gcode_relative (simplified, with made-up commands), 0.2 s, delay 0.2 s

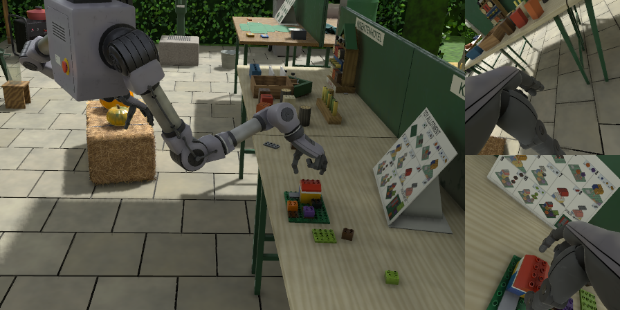R 583 -356 103, 1 1 -100, 77 -64 0, 45, tips 15 5 123, 24 87 124, 5 44 74, -11 40 66, -27 38 59. L 344 484 25, 0 0 -100, -100 0 0, 96, tips 15 12 123, 26 -105 124, 5 -106 125, -16 -106 122, -40 -102 103. Base. Camera -470 -1468 819, 51 76 -40, 84 -54 4

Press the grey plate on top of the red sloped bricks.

T1 G91 G1 X-7.6 Y1.2 Z0.5 A-0.4 B-0.4 C-8.4 S34.8
T1 M100 (thumb) 0.1 1.9 0.5
T1 M100 (index) -0.3 -2.5 0.3
